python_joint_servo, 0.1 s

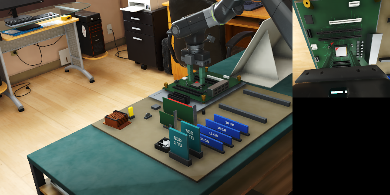R joints 3 57 55 0 67 88, 705 -96 57, 0 0 -100, -100 1 0, 47. Torso joints 475. Base. Camera -230 970 670, 69 -58 -43, -68 -73 -10
arm.servo_j([0.048, 1.004, 0.967, 0.001, 1.173, 1.535])
arm.gripper.move(0.047)
torso.move(0.475)
base.move(0.000, 0.000, 0.000)

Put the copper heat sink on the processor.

arm.servo_j([0.002, 0.983, 0.946, 0.002, 1.215, 1.568])
arm.gripper.move(0.072)
